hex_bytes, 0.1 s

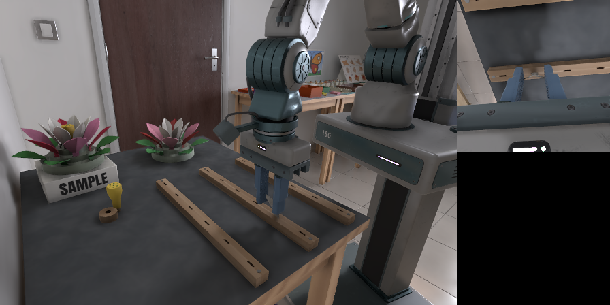R 77 243 390, 4 100 4, -60 0 80, 28. Base. Camera 1080, 1 37 93, 100 -2 0

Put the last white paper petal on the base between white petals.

800800800800800800AEF800800800
